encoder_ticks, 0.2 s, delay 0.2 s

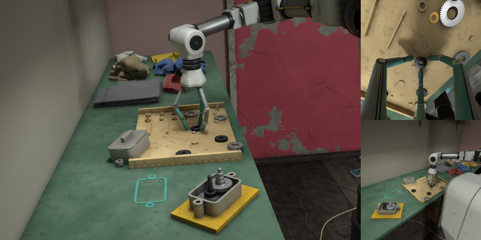R joints 87 60 -93 94 -94 81 25, 530 -297 24, 0 0 -100, -99 -17 0, 47, tips 0 -30 200, 26 15 199, -26 15 200. Torso joints 311. Base. Camera 443 1108 608, 9 -93 -37, -99 -7 -8
3043,2733,987,3122,978,2975,2331,47,0,-30,200,26,15,199,-26,15,200,311,0,0,2048

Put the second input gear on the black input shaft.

3038,2733,986,3120,974,2969,2330,45,0,-27,200,24,14,199,-24,14,199,311,0,0,2048
